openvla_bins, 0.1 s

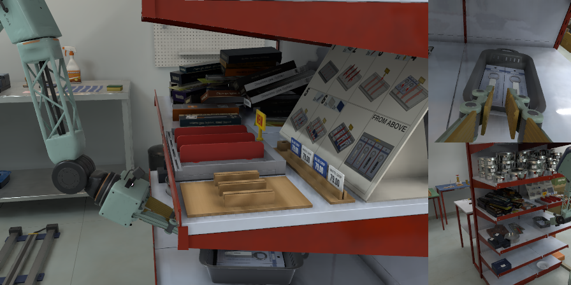R -42 229 992, 88 46 12, -2 30 -96, 23. Base. Camera 599, 0 -96 -29

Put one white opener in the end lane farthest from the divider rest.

145 128 131 128 128 128 33 128 128 128
